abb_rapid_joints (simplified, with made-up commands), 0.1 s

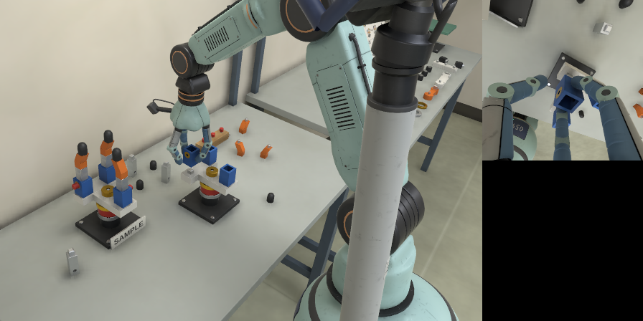R joints 6 18 103 1 50 85, 457 -52 968, -1 0 -100, -3 -100 0, 37, tips 0 -32 146, 21 11 151, -21 11 151. Torso joints 253. Base. Camera -135 672 1609, 43 -70 -57, -81 -58 11
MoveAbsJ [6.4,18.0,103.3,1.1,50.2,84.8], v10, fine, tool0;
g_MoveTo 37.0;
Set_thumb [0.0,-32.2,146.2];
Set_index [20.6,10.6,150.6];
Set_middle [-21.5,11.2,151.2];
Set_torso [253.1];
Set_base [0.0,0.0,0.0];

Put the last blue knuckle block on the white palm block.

MoveAbsJ [6.5,19.2,103.7,0.9,48.2,84.9], v100, fine, tool0;
g_MoveTo 22.1;
Set_thumb [0.0,-32.3,146.3];
Set_index [13.4,9.4,148.7];
Set_middle [-14.3,9.8,149.4];
Set_base [0.0,-0.2,0.0];
